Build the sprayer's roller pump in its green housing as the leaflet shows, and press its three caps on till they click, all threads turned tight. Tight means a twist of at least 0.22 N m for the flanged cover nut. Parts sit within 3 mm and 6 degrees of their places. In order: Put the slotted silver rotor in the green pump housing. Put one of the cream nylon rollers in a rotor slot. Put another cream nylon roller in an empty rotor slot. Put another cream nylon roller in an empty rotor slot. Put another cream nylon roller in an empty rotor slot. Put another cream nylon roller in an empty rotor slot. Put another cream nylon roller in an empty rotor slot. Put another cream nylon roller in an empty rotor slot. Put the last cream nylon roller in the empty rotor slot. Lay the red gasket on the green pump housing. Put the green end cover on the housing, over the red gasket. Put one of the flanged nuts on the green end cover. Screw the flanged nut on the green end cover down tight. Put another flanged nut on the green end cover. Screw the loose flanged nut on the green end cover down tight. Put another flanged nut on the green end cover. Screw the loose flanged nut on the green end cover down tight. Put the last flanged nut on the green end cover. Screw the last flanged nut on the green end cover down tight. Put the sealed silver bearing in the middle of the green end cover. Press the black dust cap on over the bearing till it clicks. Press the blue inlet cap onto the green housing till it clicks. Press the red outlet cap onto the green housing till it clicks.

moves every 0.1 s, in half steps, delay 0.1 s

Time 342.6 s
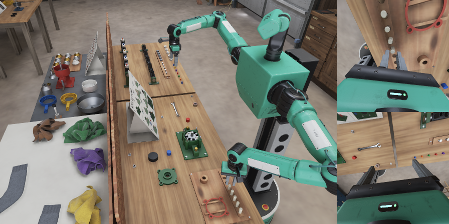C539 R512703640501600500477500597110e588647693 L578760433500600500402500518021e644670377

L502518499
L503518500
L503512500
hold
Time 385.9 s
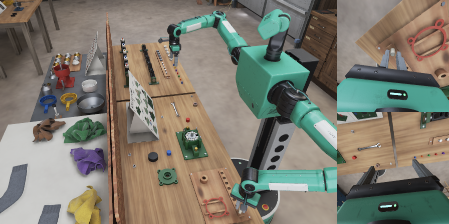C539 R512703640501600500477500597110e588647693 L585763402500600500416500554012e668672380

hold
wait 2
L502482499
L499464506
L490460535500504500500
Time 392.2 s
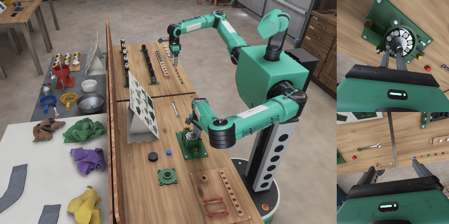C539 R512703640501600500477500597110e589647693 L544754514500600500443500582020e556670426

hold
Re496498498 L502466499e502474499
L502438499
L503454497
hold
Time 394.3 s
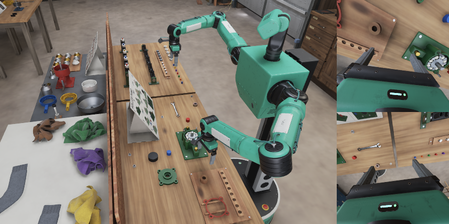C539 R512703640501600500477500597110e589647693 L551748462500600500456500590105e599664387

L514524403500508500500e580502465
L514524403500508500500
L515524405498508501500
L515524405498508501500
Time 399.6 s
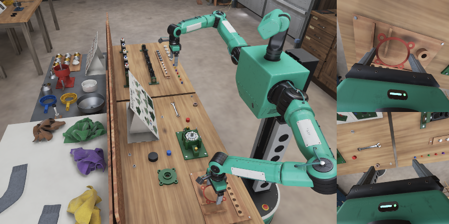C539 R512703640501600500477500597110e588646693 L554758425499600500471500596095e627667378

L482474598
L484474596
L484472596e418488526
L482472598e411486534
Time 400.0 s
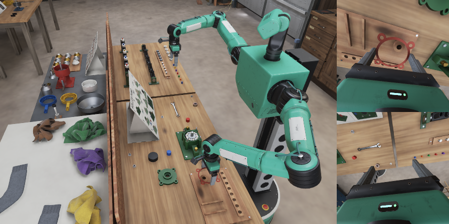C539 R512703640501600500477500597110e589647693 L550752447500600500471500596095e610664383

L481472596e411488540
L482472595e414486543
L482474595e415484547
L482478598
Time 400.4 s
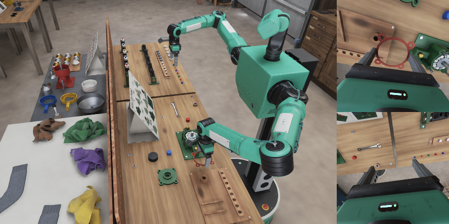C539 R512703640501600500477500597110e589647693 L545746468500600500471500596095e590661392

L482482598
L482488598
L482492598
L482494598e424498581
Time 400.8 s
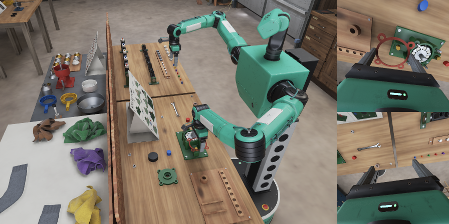C539 R512703640501600500477500597110e589647693 L541744491500600499471500596095e571661407

L481496596
L483504589
L487512575
L494512544
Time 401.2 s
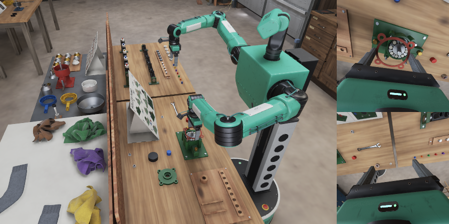C539 R512703640501600500477500597110e589646693 L537745511500600499471501596095e558662424

L500510510500500500500
L503506497
L503502497
hold
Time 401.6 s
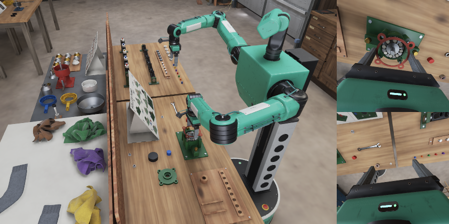C539 R512703640501600500477500597110e589646693 L537746512500600499471501596095e557664426

hold
hold
hold
hold
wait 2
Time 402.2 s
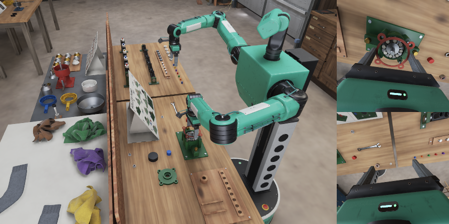C539 R512703640501600500477500597110e589647693 L537747512500600499471501596095e557664426

L503496497
hold
hold
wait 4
L502506499501500502500
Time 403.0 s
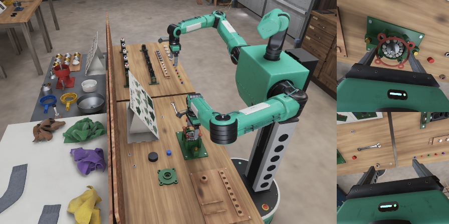C539 R512703640501600500477500597110e589647693 L537746512500600499471501596095e557663426

L503516500504500502500
L504524499
L503526497
L502528499
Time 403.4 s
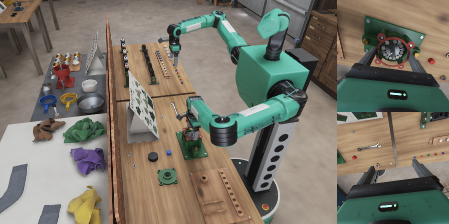C539 R512703640501600500477500597110e589647693 L537751512500600501471499596095e557667426

L502528499
L502518499
hold
hold
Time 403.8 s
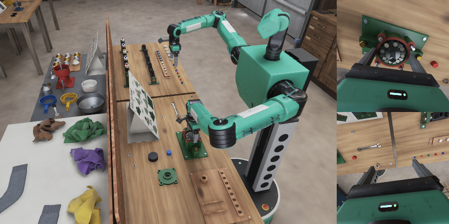C539 R512703640501600500477500597110e589646693 L537755512500600501471499596095e557669426

L502500499501500502510
hold
hold
hold
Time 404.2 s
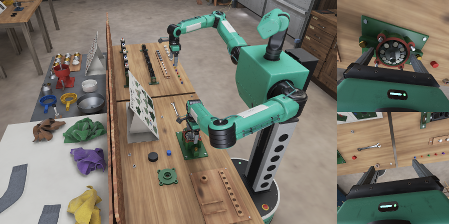C539 R512703640501600500477500597110e589646693 L536755512499600501471499596105e557669426

hold
hold
Re497496497 L502466499e500474500
L502438499
L504454499
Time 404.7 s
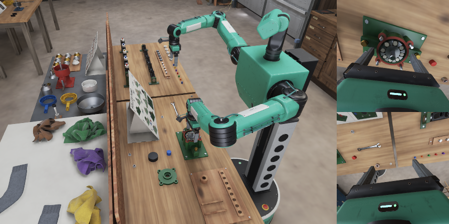C539 R512703640501600500477500597110e589647693 L536749512499600501471499596105e557664426

L504484499
hold
L500500497
hold
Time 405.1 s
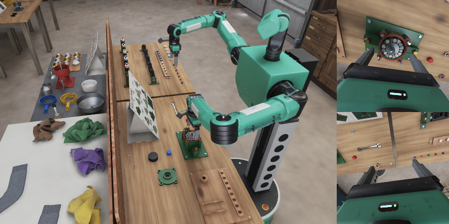C539 R512703640501600500477500597110e589646693 L537747512499600501471499596105e557663425

hold
L493486482500500500460
L480478460500500500460
L465484433500500500460
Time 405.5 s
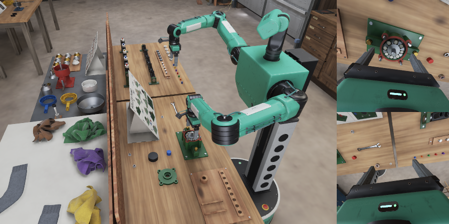C539 R512703640501600500477500597110e589647693 L534744508499600501471499596082e560662422

L456494412500500500480
L452502405
L449510404
L450524409497500500500
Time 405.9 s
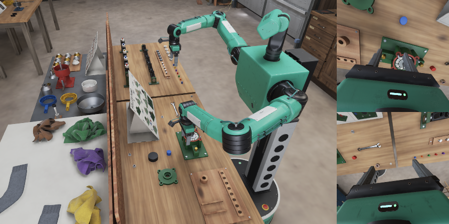C539 R512703640501600500477500597110e589647693 L522746486500600501471499596062e568663410

L453538412e519514479
L456546415
L456546415
L456548415500500500500
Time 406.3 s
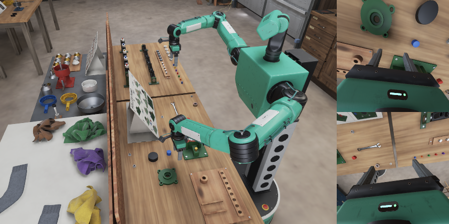C539 R512703640501600500477500597110e589647693 L512754469500600500471500596062e573667405

L458548418
L465540433
L475528451
L487512475
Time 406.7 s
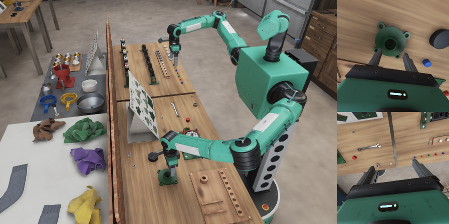C539 R512703640501600500477500597110e589647693 L504764454500600500471500596062e575673404

hold
L503498500
hold
hold
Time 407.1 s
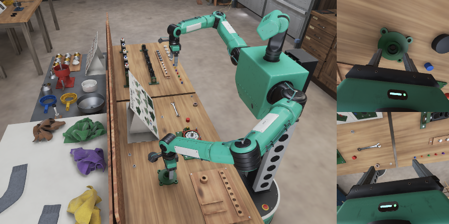C539 R512703640501600500477500597110e589647693 L503764453500600500471500596062e575673404

hold
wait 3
L496504495
L489512493
L492520496
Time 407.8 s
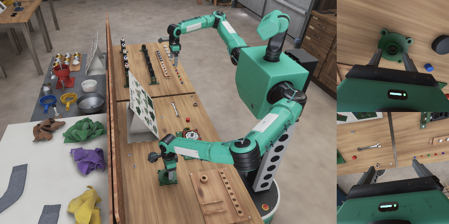C539 R512703640501600500477500597110e589647693 L502765452500600500471500596062e574674404

L499522498
L503512497
L503502497
hold
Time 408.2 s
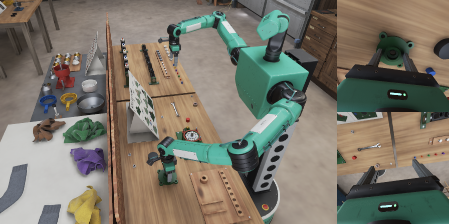C539 R512703640501600500477500597110e589647693 L501768452500600500471500596062e573676405

hold
L503500500500500500460
L503500500500500500460
L502498499500500500460
L502498499500500500490
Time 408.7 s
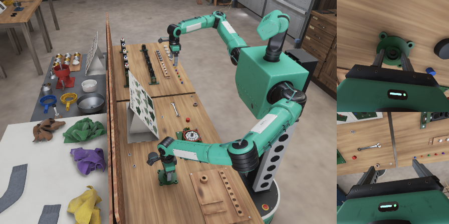C539 R512703640501600500477500597110e589647693 L501769452500600500471500596047e573676405

L502498499500500500490
L502498499500500500490
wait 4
L503486500
L505472503
L515450524
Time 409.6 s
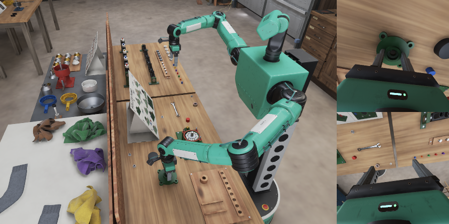C539 R512703640501600500477500597110e589647693 L502767453500600500471500596047e574675405

L529432548
L541430565500498500500
L544436572
L544438575500498500500e489464512
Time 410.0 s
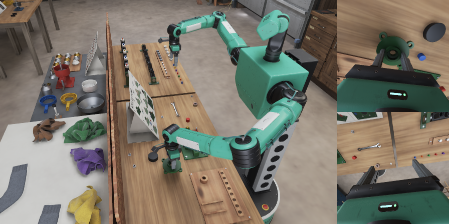C539 R512703640501600500477500597110e589647693 L510754466500600500470500595047e574668405

L544438575e482466520
L548442577500498500500e482474520
L549450579501498502500e479476525
L550462583501498502500e473480533
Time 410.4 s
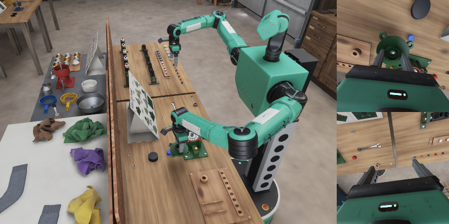C539 R512703640501600500477500597110e589647693 L520742483500600500468500595047e570661409

L553474586e468484540
L551482587502498499500e464488545
L553488586
L549496579500498500500
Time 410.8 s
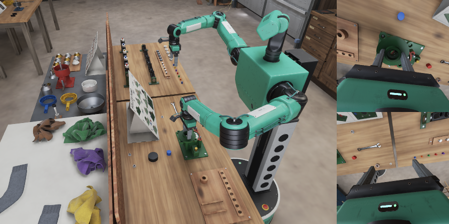C539 R512703640501600500477500597110e589647693 L531739503500600500467500594047e562659419

L543504568
L527508540
L510506510
L502502496
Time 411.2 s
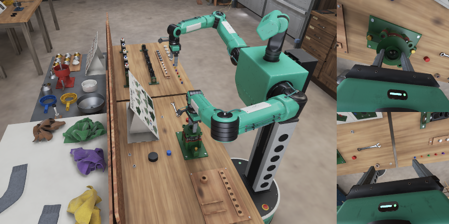C539 R512703640501600500477500597110e589647693 L537742513500600500466500594047e558660425

hold
hold
hold
hold
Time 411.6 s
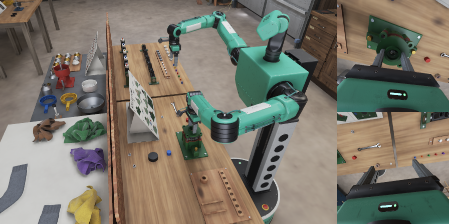C539 R512703640501600500477500597110e589647693 L536742513500600500466500594047e558661425

hold
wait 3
L504498499
L504504499
L504514499
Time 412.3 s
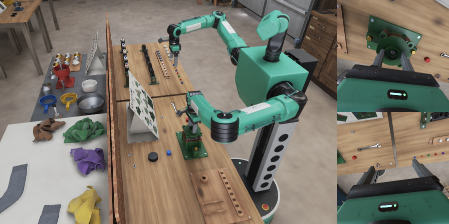C539 R512703640501600500477500597110e589647693 L537743512500600500466500594047e557661425

L504524499
L504530499
L502526499
L502512499
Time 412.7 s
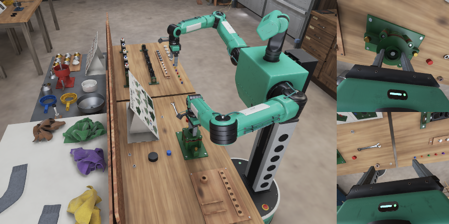C539 R512703640501600500477500597110e589647693 L536750512500600500466500594047e557666426

hold
hold
L504500499501500502511
hold
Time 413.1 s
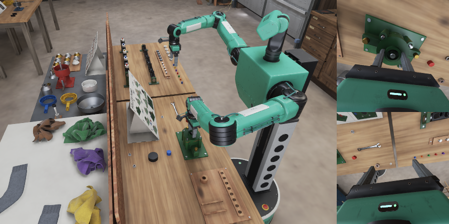C539 R512703640501600500477500597110e589647693 L536751512500600500466500594048e557666426

hold
hold
hold
hold
L502480499
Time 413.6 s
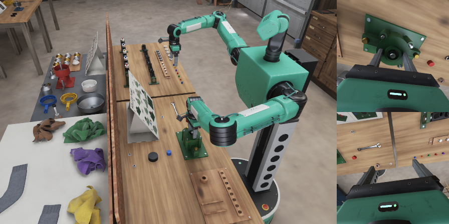C539 R512703640501600500477500597110e589647693 L537751512500600501466499594058e557666426

L502464499
L503472497
hold
hold
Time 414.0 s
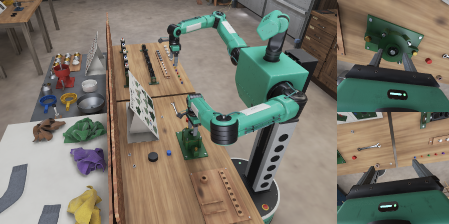C539 R512703640501600500477500597110e589647693 L537746512500600501466499594058e557663425

hold
hold
L484490490500496500466
L464484478498492501500e503486497
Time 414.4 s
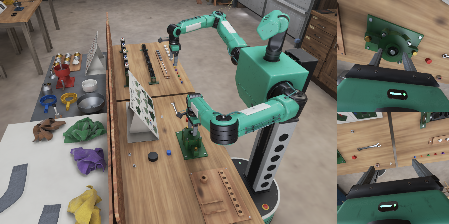C539 R512703640501600500477500597110e589647693 L535745512500600500465500594052e558663425

L439488464498490501500
L421498454498488501500
L414508449497486503500
L414514449497486503500
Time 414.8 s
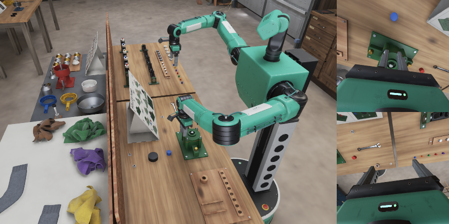C539 R512703640501600500477500597110e589647693 L518745503499600499456501590024e559663423

L415522451498486504500
L416528452498486504500
L418534454498486504500e488522517
L418534454497486505500
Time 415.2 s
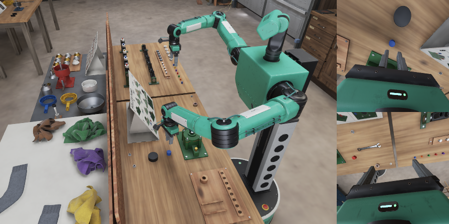C539 R512703640501600500477500597110e589647693 L499751492497600497447501585024e557667425

L416532452497488505500
L416532452498486504500
L416532455498486504500
L415534454497486505500
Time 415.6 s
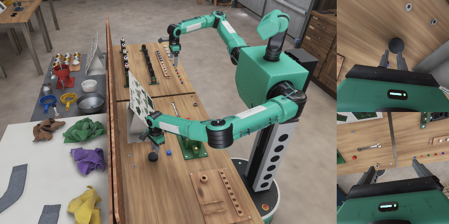C539 R512703640501600500477500597110e589647693 L480758481496600495438501578024e554674431

L418534454497486505500
L420530457499488506500
L434524464499490506500
L454518473498492504500
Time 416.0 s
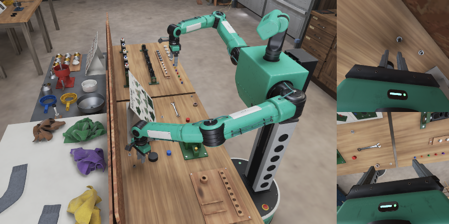C539 R512703640501600500477500597110e589647693 L462765472494600494431500572024e550683443

L477508488
hold
L503498500
hold
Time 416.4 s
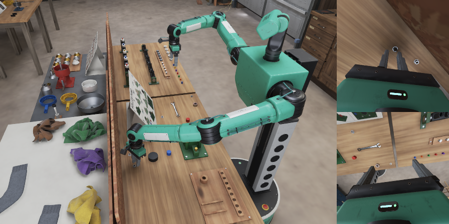C539 R512703640501600500477500597110e589647693 L459766470493600493430500571024e549685447

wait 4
L503496500
hold
L503498500
hold
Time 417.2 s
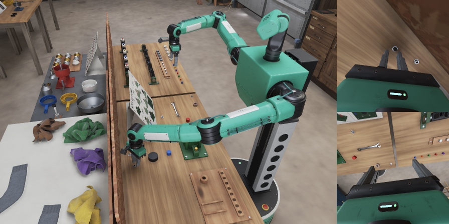C539 R512703640501600500477500597110e589647693 L459766471493599493430500571024e549685447

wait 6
L503498497
hold
hold
hold
L500498497500514500500
L499500496500528500500
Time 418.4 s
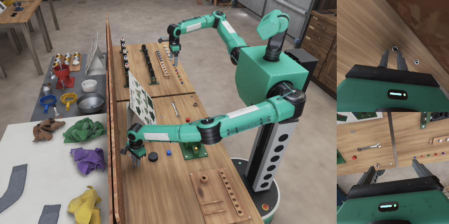C539 R512703640501600500477500597110e589647693 L459766470493599493433500574024e549685447

L497502497501532502500
L497504497501532502500
L497504497500530500500
L497502497500530500500
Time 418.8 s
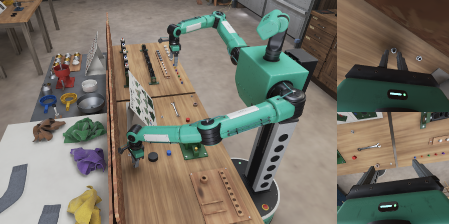C539 R512703640501600500477500597110e589647693 L457768470491599495455500589024e549686447

L497502500500532500500
L497504497500530500500
L499508498501518502500
L502512499
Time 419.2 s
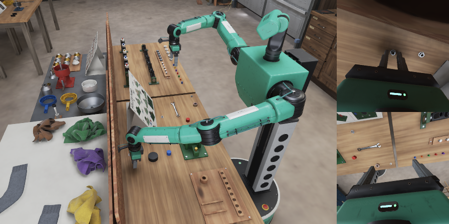C539 R512703640501600500477500597110e589647693 L456769470490599497472500596024e549688448

L503508497
hold
hold
L504498499500500500476
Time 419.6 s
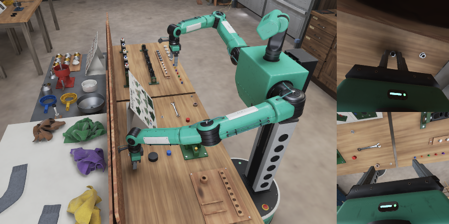C539 R512703640501600500477500597110e589647693 L456770470490599497472500596023e549689449

hold
hold
hold
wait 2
L502486499
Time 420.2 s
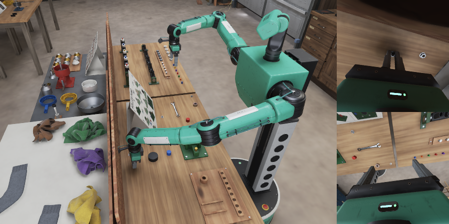C539 R512703640501600500477500597110e589647693 L456770470490599497472500596012e549689449

L506474501500494500500
L526466507500462500500
L548462515498426501500
L559466518498410501500
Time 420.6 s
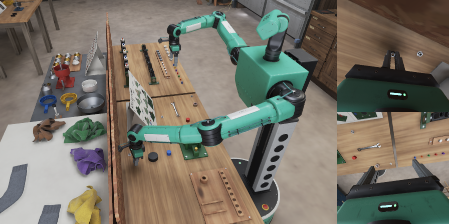C539 R512703640501600500477500597110e589647693 L461764471490599494445500583012e550682442

L562472522500408500500e505464475
L563474523500408497500e504464483
L566476523500408497500
L567476525500408500500
